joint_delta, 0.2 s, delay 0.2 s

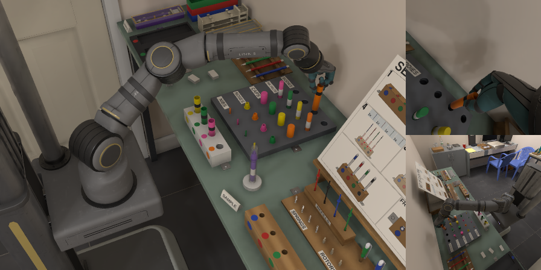R joints 153 -59 106 57 74 63 -32, 669 -28 86, -1 0 -100, 100 1 -1, 5, tips 13 28 105, 13 54 105, 5 37 60. Torso joints 400. Base. Camera 57 -767 872, 24 65 -72, 92 -38 -4

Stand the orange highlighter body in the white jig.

R368626409660434538448495t500504499i501495499m500500498 B500500500
